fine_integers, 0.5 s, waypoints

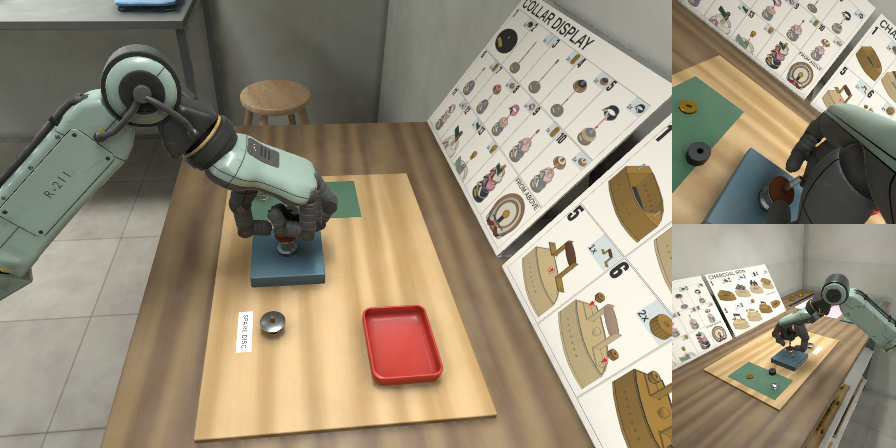R 770 124 60, 5 -1 -100, 98 -20 5, 21, tips 22 28 129, 22 84 130, 8 52 89, -13 48 79. Camera 686 -341 480, 24 72 -65, 96 -30 3
77047,12383,5977,24075,19603,469,2079,2187,2839,12857,2249,8438,13037,798,5218,8920,-1330,4822,7949

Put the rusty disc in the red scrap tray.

77071,12394,5637,24075,19598,489,1429,2187,3339,12857,2249,7938,13037,800,5217,8876,-1332,4822,7959
